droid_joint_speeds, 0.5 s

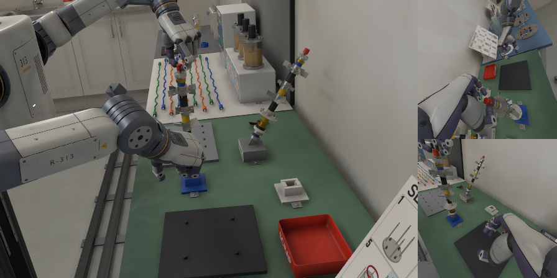R joints 95 84 -100 121 108 -45 12, 443 -252 203, -19 41 -89, 91 42 0, 40, tips 15 19 125, 24 74 125, 7 74 126, -10 40 66, -22 39 60. L joints 113 37 -94 112 101 -57 17, 475 17 330, 0 0 -100, -50 86 0, 16, tips 17 -25 106, 17 -68 108, 7 -43 68, -10 -42 59, -22 -40 54. Torso joints 653. Camera 491 -976 612, 3 90 -43, 99 -8 -9

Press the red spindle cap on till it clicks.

[0.00, 0.00, 0.00, 0.00, 0.00, 0.00, 0.00, 0.58, 0.000, 0.000, 0.000, 0.000, 0.000, 0.000, 0.000, 0.000, 0.000, 0.000, 0.000, 0.000, 0.000, 0.000, 0.000, 0.03, -0.01, 0.03, -0.03, 0.05, -0.04, -0.02, 0.85, 0.000, -0.002, 0.000, 0.001, 0.002, 0.000, -0.002, 0.000, 0.006, 0.000, 0.005, 0.011, -0.001, 0.000, 0.008, 0.000]
